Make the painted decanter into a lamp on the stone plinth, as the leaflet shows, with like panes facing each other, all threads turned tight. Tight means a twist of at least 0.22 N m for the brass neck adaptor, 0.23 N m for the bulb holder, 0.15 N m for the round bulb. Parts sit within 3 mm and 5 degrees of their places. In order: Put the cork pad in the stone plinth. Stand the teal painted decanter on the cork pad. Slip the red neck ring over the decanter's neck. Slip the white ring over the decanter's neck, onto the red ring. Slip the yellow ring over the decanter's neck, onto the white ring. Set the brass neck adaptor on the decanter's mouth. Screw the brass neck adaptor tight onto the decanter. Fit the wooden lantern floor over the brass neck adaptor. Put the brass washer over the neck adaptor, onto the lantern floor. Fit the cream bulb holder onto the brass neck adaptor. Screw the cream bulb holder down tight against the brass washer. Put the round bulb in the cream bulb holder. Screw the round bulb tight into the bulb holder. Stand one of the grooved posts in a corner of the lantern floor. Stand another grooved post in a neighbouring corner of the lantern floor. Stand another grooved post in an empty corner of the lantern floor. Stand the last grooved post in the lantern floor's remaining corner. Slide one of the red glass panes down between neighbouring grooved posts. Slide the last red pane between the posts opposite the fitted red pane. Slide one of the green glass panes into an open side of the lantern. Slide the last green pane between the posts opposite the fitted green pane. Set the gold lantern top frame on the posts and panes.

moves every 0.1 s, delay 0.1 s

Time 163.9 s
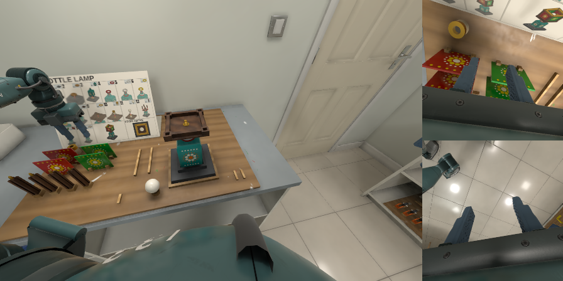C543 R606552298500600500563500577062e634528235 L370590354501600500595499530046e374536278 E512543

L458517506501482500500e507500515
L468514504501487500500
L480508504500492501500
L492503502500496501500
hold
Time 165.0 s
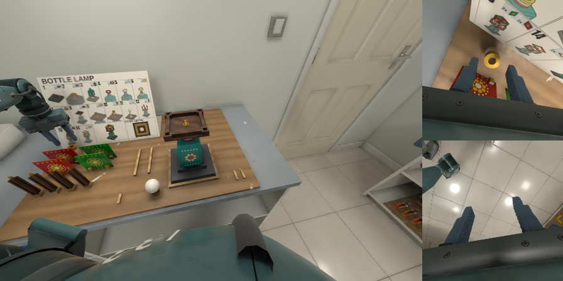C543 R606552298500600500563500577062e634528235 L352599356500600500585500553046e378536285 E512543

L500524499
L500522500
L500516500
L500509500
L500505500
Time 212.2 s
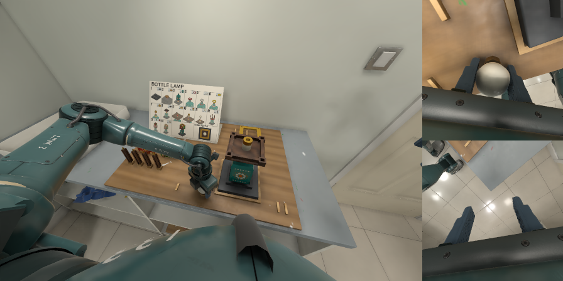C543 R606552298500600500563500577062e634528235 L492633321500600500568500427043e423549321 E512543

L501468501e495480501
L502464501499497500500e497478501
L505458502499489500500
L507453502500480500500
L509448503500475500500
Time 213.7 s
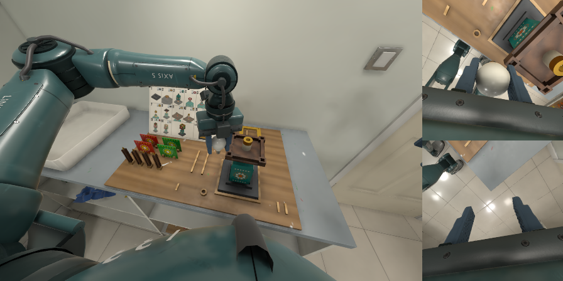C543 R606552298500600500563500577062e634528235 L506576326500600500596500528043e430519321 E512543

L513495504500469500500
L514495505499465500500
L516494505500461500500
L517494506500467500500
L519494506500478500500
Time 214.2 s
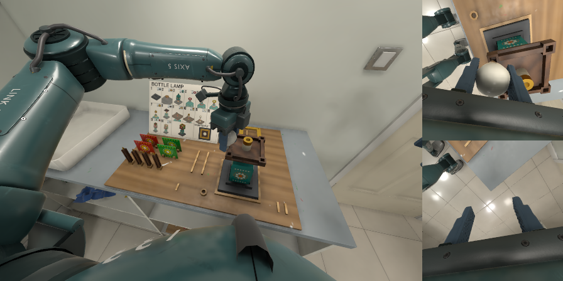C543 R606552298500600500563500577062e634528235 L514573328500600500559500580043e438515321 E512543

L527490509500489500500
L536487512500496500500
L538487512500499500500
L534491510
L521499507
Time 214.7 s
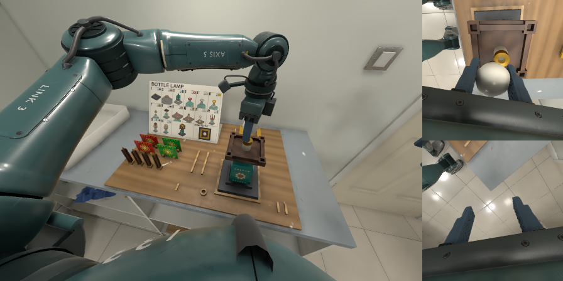C543 R606552298500600500563500577062e634528235 L530567334500600500546500589043e454513321 E512543

L511507504
L503507502
L501503500500499500500
hold
L500500500
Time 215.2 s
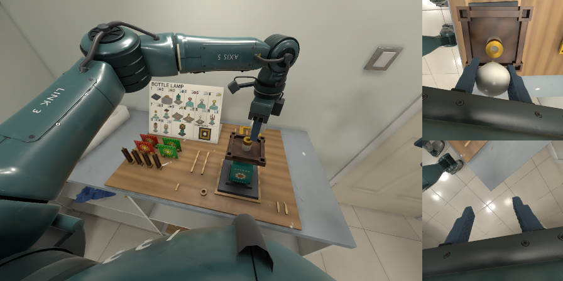C543 R606552298500600500563500577062e634528235 L535569335500600500546500589043e461514320 E512543

hold
L498501501
L496502501
L496503502
L496503502
L496502502
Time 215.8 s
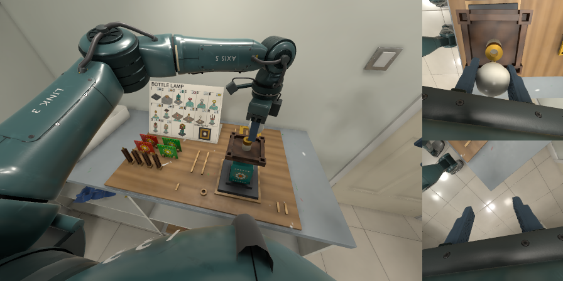C543 R606552298500600500563500577062e634528235 L533570336500600500546500589043e460514320 E512543

L496502502
L496503502
L496503501
L496502501501500500500
L496502502
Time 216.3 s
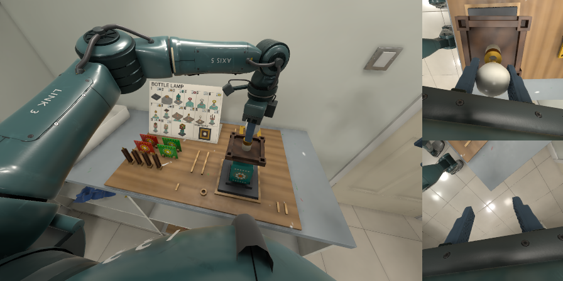C543 R606552298500600500563500577062e634528235 L531571337500600500546500589043e458515321 E512543

L498503501
L499504500
L500505500
L500505500
L500504500
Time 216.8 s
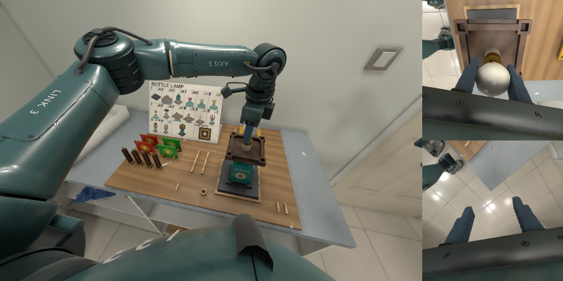C543 R606552298500600500563500577062e634528235 L530573337500600501546499589043e457516321 E512543

L500504500
hold
L500500500
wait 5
L500500500500501500500
L500500500500516500500
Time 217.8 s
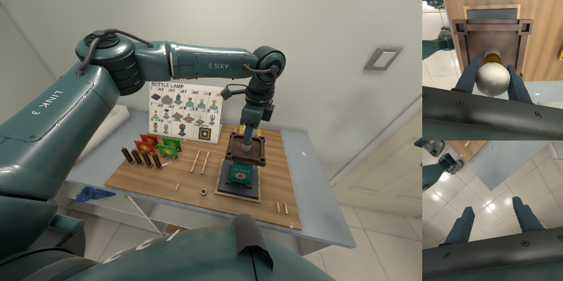C543 R606552298500600500563500577062e634528235 L530574337500600501546499589043e457516321 E512543

L500501500500535500500
L500501501500546500500
L500502501500548500500
L500501500501548500500
L500501500501549500500
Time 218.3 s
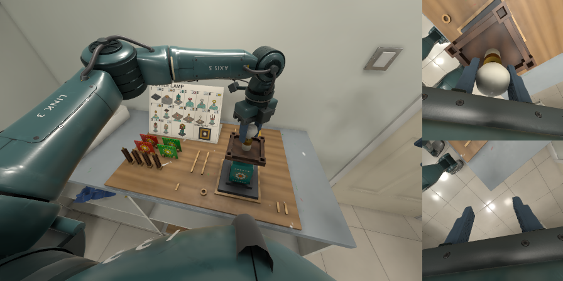C543 R606552298500600500563500577062e634528235 L530574337500600501592500539043e457519322 E512543

L500501500501548500500
L500501501501548500500
L500501500501548500500
L500501501500549500500
L500501501500549500500
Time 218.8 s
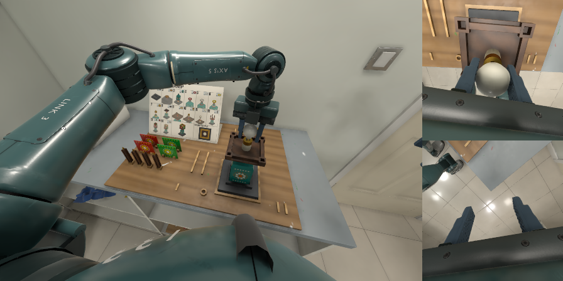C543 R606552298500600500563500577062e634528235 L530575337500600501588501453043e456522323 E512543

L500501500501548500500
L500501500501548500500
L500501500501548500500
L500501501501549500500
L500501501501549500500
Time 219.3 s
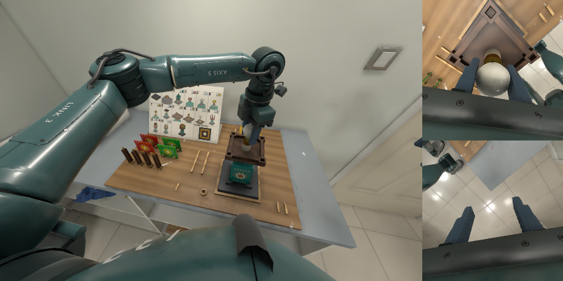C543 R606552298500600500563500577062e634528235 L530575337500600501518501402043e456524323 E512543

L500501501501548500500
L500501501501548500500
L500501501501548500500
L500501501501548500500
L500501500501548500500
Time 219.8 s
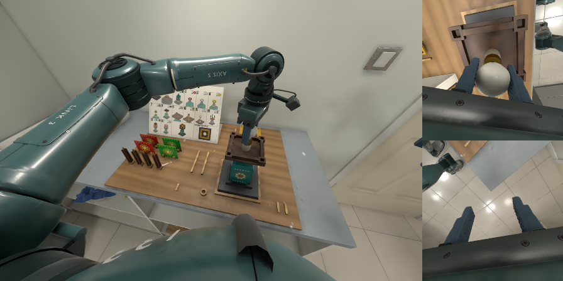C543 R606552298500600500563500577062e634528235 L530575337500600501435501424043e456526324 E512543

L500501500501548500500
L501501501501549500500
L501501501501549500500
L500500500501549500500
L500500500501549500500
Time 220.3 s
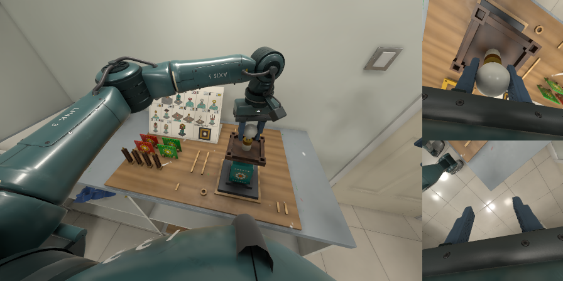C543 R606552298500600500563500577062e634528235 L530575337500600501400500504043e457528324 E512543

L500501500500548500500
L500501500500548500500
L500501500500549500500
L500501500500547500500
L500501500500531500500
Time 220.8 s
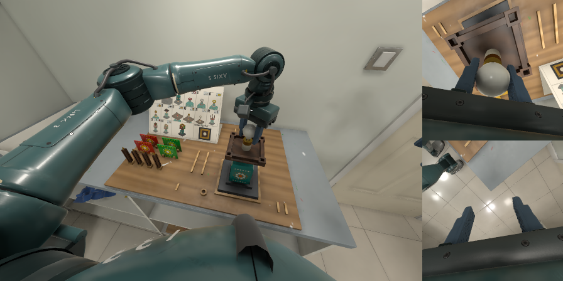C543 R606552298500600500563500577062e634528235 L530575337500600501440500580043e457529324 E512543

hold
L500501500500502500500
hold
L500501500500500500511
hold
hold
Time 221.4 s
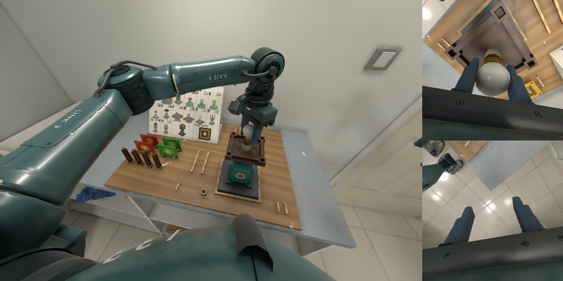C543 R606552298500600500563500577062e634528235 L530575337500600501456499590046e457529324 E512543

hold
L500500500500497500500
L500500501500479500500
L500500501500458500500
L500500500500447500500
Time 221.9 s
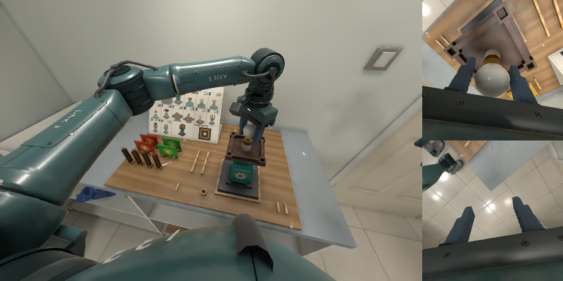C543 R606552298500600500563500577062e634528235 L530575337500600501446499584054e457529324 E512543

L500500499500445500500
L500500500500444500500
L500500500499444500500
L500500500499444500500
L500500500500444500500
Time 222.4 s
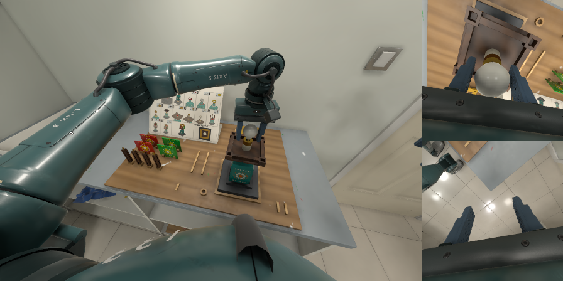C543 R606552298500600500563500577062e634528235 L530575337500600501400500499054e457528324 E512543

L500500500500444500500
L500500500500444500500
L500500500500444500500
L500500500500444500500
L500500500500445500500
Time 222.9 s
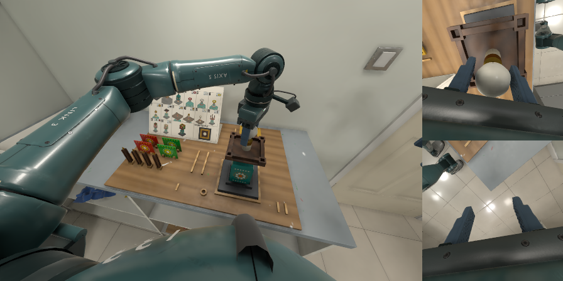C543 R606552298500600500563500577062e634528235 L530575337500600501450500414054e457527324 E512543

L500500500500444500500
L500500500499444500500
L500500500499444500500e500493499
L500500500500444500500
L500499500500444500500
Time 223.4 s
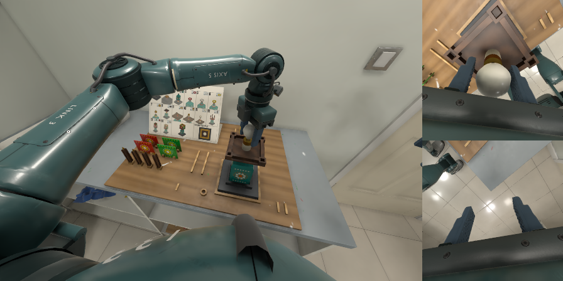C543 R606552298500600500563500577062e634528235 L530576337500600500548500412054e456525323 E512543

L500500499500444500500
L500500500500444500500
L500500500500445500500
L500500500499447500500
L500500500499465500500
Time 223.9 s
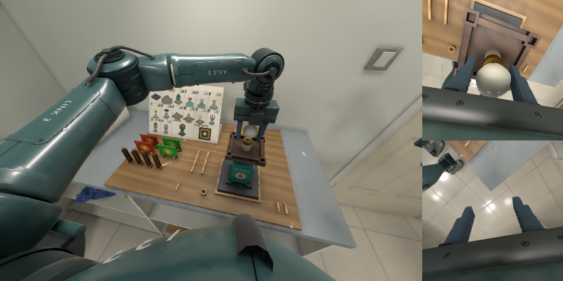C543 R606552298500600500563500577062e634528235 L530575337500600501600500496054e456522323 E512543

L500500500500486500500
hold
L500500500500500500460
L500500500500500500460
L500500500500500500460
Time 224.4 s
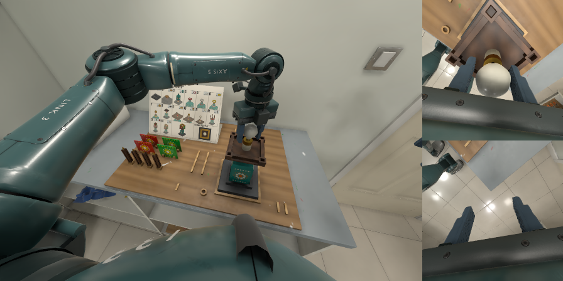C543 R606552298500600500563500577062e634528235 L530575337500600501596499528053e456522323 E512543

L500500500500501500460
L500500500500503500490
L500500500500521500490
L500500500500542500490
L500500500500554500500
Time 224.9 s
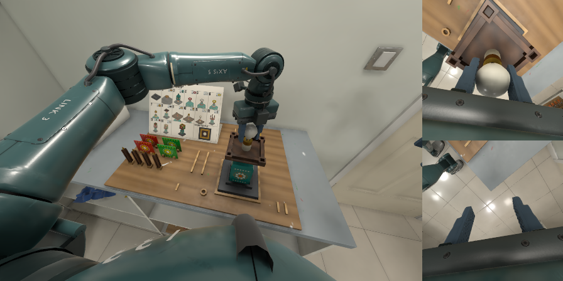C543 R606552298500600500563500577062e634528235 L530575337500600500599500516043e456522323 E512543

L500500500501556500500
L500500500501556500500
L500500500501557500500
L500500500500556500500
L500500500500557500500
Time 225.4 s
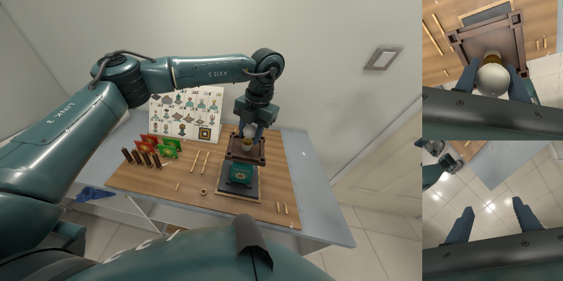C543 R606552298500600500563500577062e634528235 L530575337500600500565500424043e456525323 E512543

L500500501500556500500
L500500500500556499500
L500500500501556499500
L500500500501557499500
L500500501500556500500
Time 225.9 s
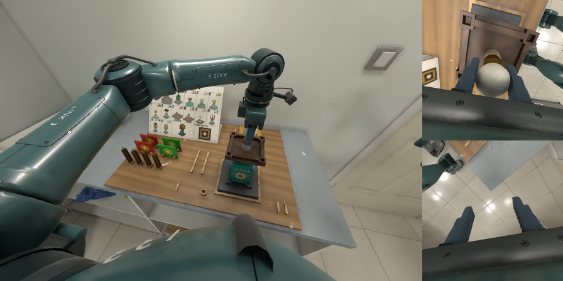C543 R606552298500600500563500577062e634528235 L530576337500600500468500405043e456527324 E512543

L500500501500556500500
L500500500501556499500
L500500500501556499500
L500500500500556500500
L501500500500557500500
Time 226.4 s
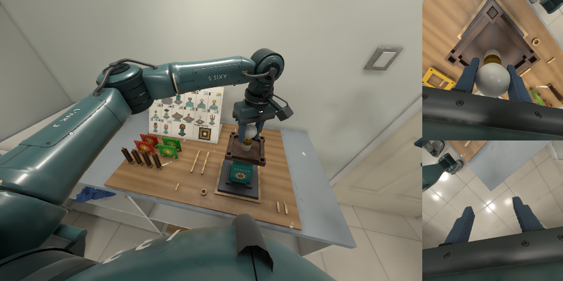C543 R606552298500600500563500577062e634528235 L530576337500600500402500479043e457529324 E512543

L501500500501556499500
L500500500500556499500
L500500500500556499500
L500500500500554499500
L500500500500536500500
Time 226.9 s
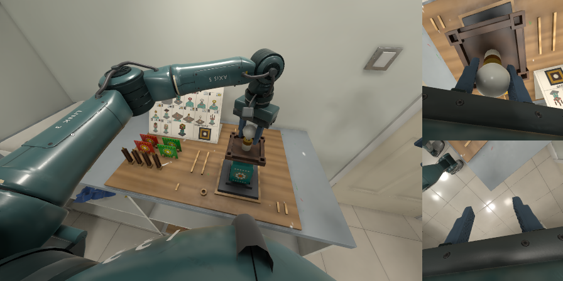C543 R606552298500600500563500577062e634528235 L530576337500600501433499574043e457530324 E512543

L500500500500514500500
hold
L500500500
L500500500500500500511
hold
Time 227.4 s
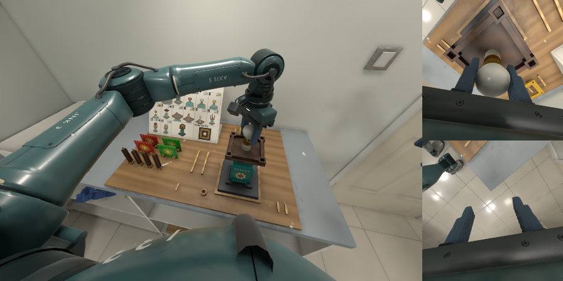C543 R606552298500600500563500577062e634528235 L530576337500600501459499591043e457530324 E512543

hold
hold
L500500500500498500500
L500500500500479500500
L500500500499458500500
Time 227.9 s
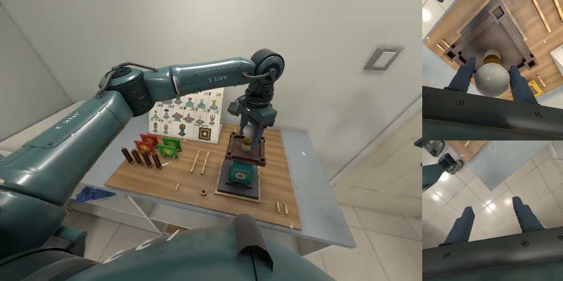C543 R606552298500600500563500577062e634528235 L530576337500600501455499589054e457530324 E512543

L500500500499447500500
L500500500500444500500
L500500500500444500500e500495500
L500500500500443500500
L500500500500443500500
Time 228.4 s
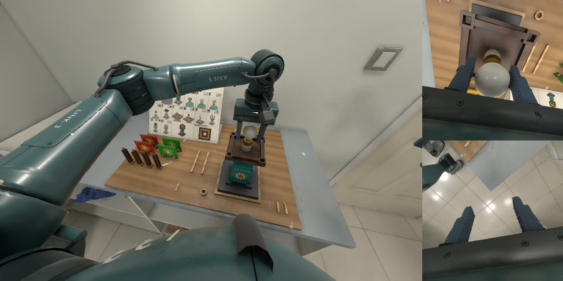C543 R606552298500600500563500577062e634528235 L530576337500600501401499513054e457530324 E512543

L500501500500443500500
L500500500500444500500
L500500500500444500500
L500500500500444500500
L500500500500444500500
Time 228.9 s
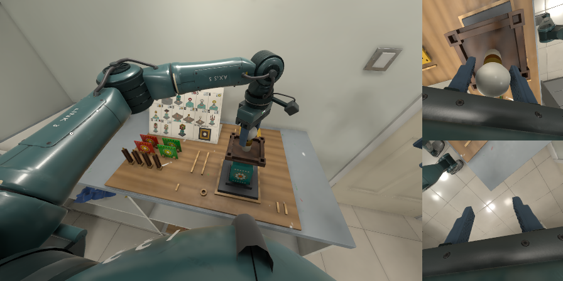C543 R606552298500600500563500577062e634528234 L530577337499600501439500421054e457528324 E512543

L500500500500444500500
L500500500500444499500
L500500500500444499500
L500500500500444500500e501494499
L500500500499443501500
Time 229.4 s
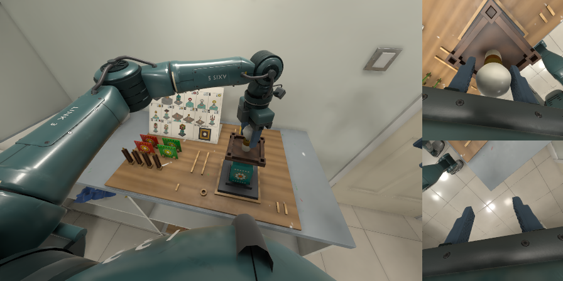C543 R606552298500600500563500577062e634528234 L530576337500600501537501407054e456527324 E512543

L501499499499444500500
L500499500500444500500
L500500500500444500500
L500500500500443500500
L500500500500446500500
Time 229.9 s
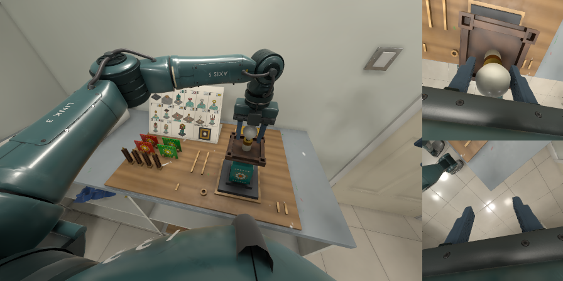C543 R606552298500600500563500577062e634528235 L530576337500600501599500485054e456524323 E512543

L500500500500464500500
hold
hold
L500500500500500500460
L500500500500500500460
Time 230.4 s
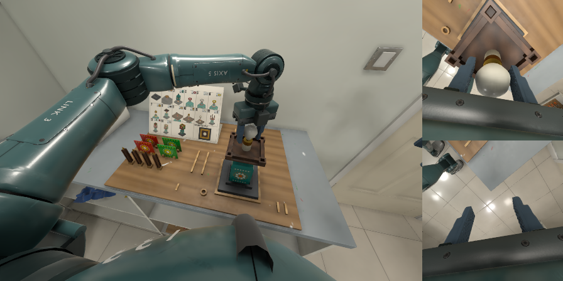C543 R606552298500600500563500577062e634528235 L530576337500600501596500527054e456523323 E512543

L500500500500500500460
L500500500500500500490
L500500500500503500490
L500500500500521500490
L500500500500542500500
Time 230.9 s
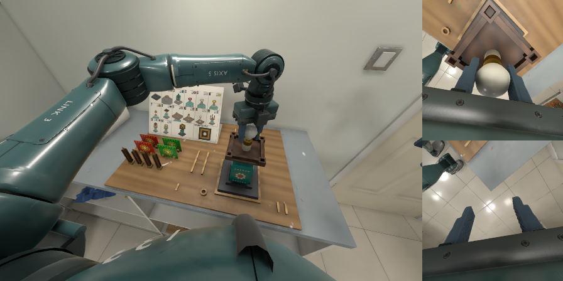C543 R606552298500600500563500577062e634528235 L530576337500600501597500523043e456523323 E512543

L500500500500554500500
L500500500500556500500
L500500500500556500500
L500500500500557500500
L500500500501556500500
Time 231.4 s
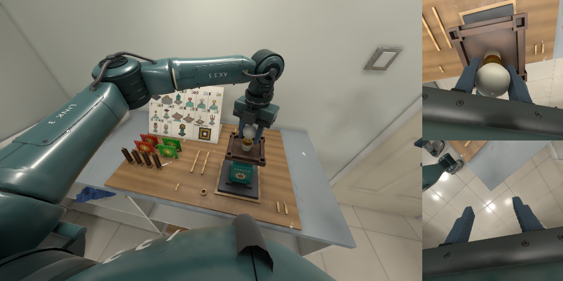C543 R606552298500600500563500577062e634528235 L530576337500600500572500431043e457525323 E512543

L500500500501556500500
L499500500500556500500
L499501501500557500500
L500501501500557500500
L500500500501557500500
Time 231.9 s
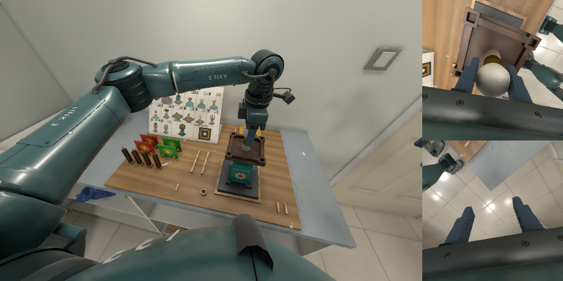C543 R606552298500600500563500577062e634528235 L530576337500600500477500403043e457527324 E512543

L500501500501556500500
L500501500500556499500
L500500501500556499500
L500501501501556500500
L500501500501556500500
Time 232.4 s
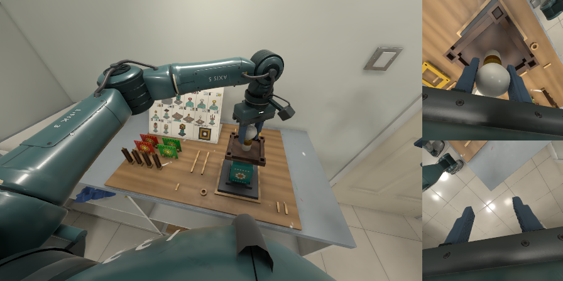C543 R606552298500600500563500577062e634528235 L530576337500600500405500470043e457529324 E512543

L500501500500556500500
L500501500500557499500
L500501500500557499500
L501501500500557500500
L501501500500554500500
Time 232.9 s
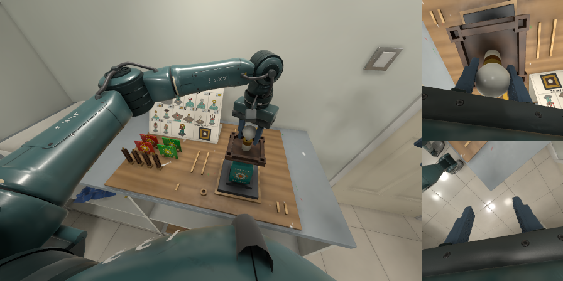C543 R606552298500600500563500577062e634528235 L530576337500600501425499567043e456530324 E512543

L500500500500536500500
hold
L500500500
hold
L500500500500500500511
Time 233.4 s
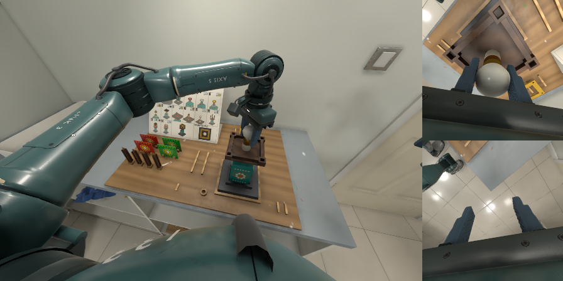C543 R606552298500600500563500577062e634528235 L530576337500600501459499591043e457531324 E512543

hold
hold
hold
L500500500500498500500
L500500500500479500500
L500500500500458500500
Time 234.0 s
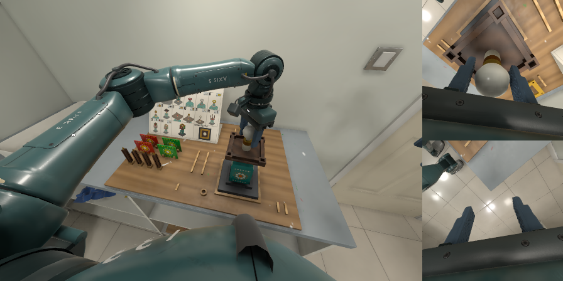C543 R606552298500600500563500577062e634528235 L530576337500600501458499591054e457531324 E512543

L500500500500446500500
L500500500499444500500
L500500500499444499500e499495500
L500500500500444500500
L500500500500444500500
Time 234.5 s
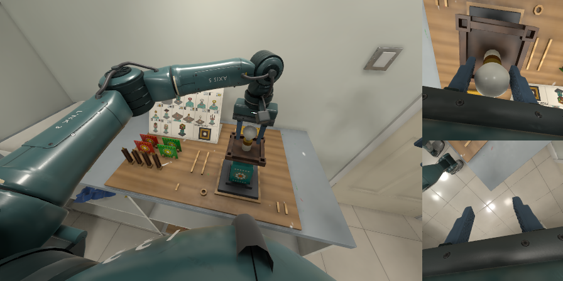C543 R606552298500600500563500577062e634528235 L530577337500600500403500522054e456530324 E512543

L501500500500443500500
L500500500500443500500
L500500500500444500500
L500500500500444500500
L500500500500444500500
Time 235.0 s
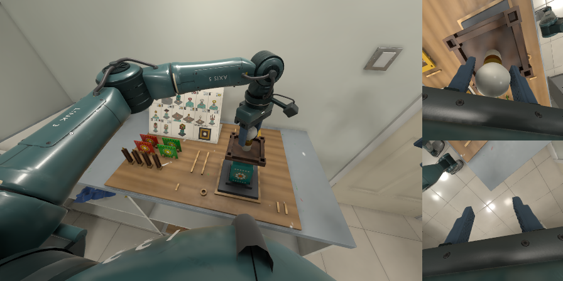C543 R606552298500600500563500577062e634528235 L530577337499600501432500427054e457528324 E512543

L500500500500444500500
L500500500500444499500
L500500500500443499500
L500500500499444500500
L500500500499444500500
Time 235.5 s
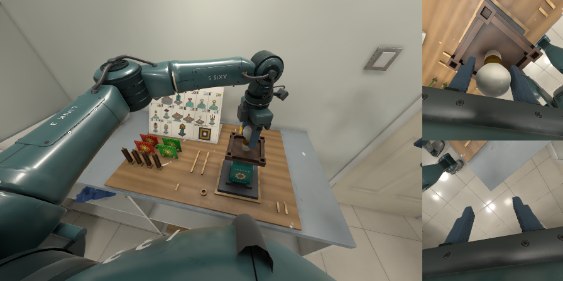C543 R606552298500600500563500577062e634528235 L530577337500600501528501404054e456527324 E512543

L500500499500444500500
L500500500500444500500
L500500500500444500500
L500500500500444500500
L500500500499446500500e501493499
